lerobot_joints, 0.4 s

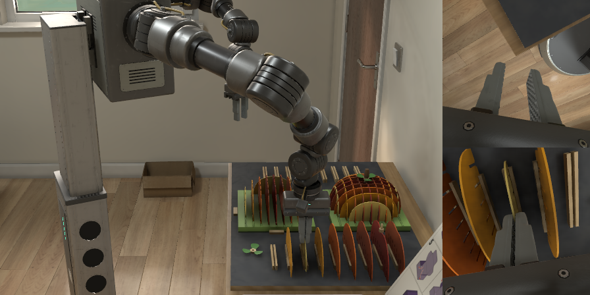R joints 75 72 -119 104 -48 -14 52, 348 -505 79, 0 0 -100, -91 41 0, 1. L joints 89 15 -112 107 -69 -7 114, 454 115 185, 0 0 -100, -92 -40 0, 26. Torso joints 887. Base. Camera -353 -1663 888, 35 85 -39, 92 -39 -2
{"right_j1.pos": 75.0, "right_j2.pos": 71.6, "right_j3.pos": -119.1, "right_j4.pos": 103.8, "right_j5.pos": -48.2, "right_j6.pos": -13.9, "right_j7.pos": 52.0, "right_grip.pos": 1, "left_j1.pos": 89.3, "left_j2.pos": 15.2, "left_j3.pos": -111.7, "left_j4.pos": 106.6, "left_j5.pos": -69.2, "left_j6.pos": -6.8, "left_j7.pos": 113.8, "left_grip.pos": 24, "t1.pos": 886.8, "forward.pos": 0.0, "left.pos": 0.0, "turn_left.pos": 0.0}

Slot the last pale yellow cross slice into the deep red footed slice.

{"right_j1.pos": 77.3, "right_j2.pos": 73.3, "right_j3.pos": -118.1, "right_j4.pos": 106.2, "right_j5.pos": -51.5, "right_j6.pos": -13.8, "right_j7.pos": 52.9, "right_grip.pos": 0, "left_j1.pos": 89.3, "left_j2.pos": 15.2, "left_j3.pos": -111.7, "left_j4.pos": 106.7, "left_j5.pos": -69.2, "left_j6.pos": -6.9, "left_j7.pos": 113.8, "left_grip.pos": 24, "t1.pos": 886.8, "forward.pos": -0.1, "left.pos": 0.0, "turn_left.pos": 0.0}
